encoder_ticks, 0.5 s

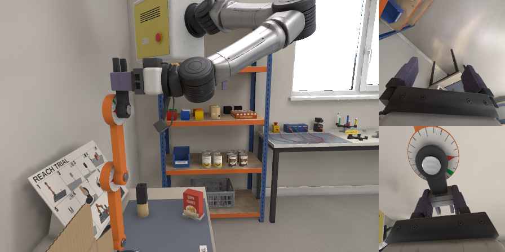R joints -35 78 -116 95 -18 43 -50, -420 -396 529, -60 80 0, -80 -60 -1, 42. L joints 41 22 -36 95 43 -115 39, 543 187 455, 0 0 -100, 0 -100 0, 94. Torso joints 673. Base. Camera -658 -904 536, 64 74 -21, 76 -65 -2
1650,2933,723,3129,1838,2541,1484,42,2517,2304,1644,3125,2537,738,2489,94,673,0,0,2048

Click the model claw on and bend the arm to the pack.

1567,2870,753,2991,2032,2768,1441,31,2517,2304,1643,3125,2537,739,2489,94,673,0,0,2048
